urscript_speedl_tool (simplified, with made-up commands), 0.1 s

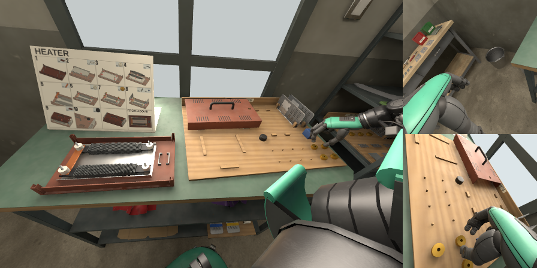R 534 392 406, 0 100 0, -80 0 59, 29, tips 15 25 125, 24 69 125, 6 69 126, -10 40 66, -21 39 59. L -525 282 -75, 0 100 -1, 92 -1 -40, 96, tips 15 12 123, 21 -106 124, 4 -106 125, -13 -107 122, -28 -104 102. Base. Head -35 37. Camera 449, 6 70 72, 100 -9 0

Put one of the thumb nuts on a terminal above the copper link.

right: speedl(in_tool([-0.001, 0.000, 0.078, 0.00, 0.00, 0.00]), a=5)
right: rq_move(178)
right: set_thumb([0.000, 0.000, 0.000])
right: set_index([0.000, 0.000, 0.000])
right: set_middle([0.000, 0.000, 0.000])
right: set_ring([0.000, 0.000, 0.000])
right: set_little([0.000, 0.000, 0.000])
left: speedl(in_tool([0.000, 0.000, 0.000, 0.00, 0.00, 0.00]), a=5)
left: rq_move(0)
left: set_thumb([0.000, 0.000, 0.000])
left: set_index([0.000, 0.000, 0.000])
left: set_middle([0.000, 0.000, 0.000])
left: set_ring([0.000, 0.000, 0.000])
left: set_little([0.000, 0.000, 0.000])
set_base([0.000, 0.000, 0.00])
set_head([0.00, 0.00])
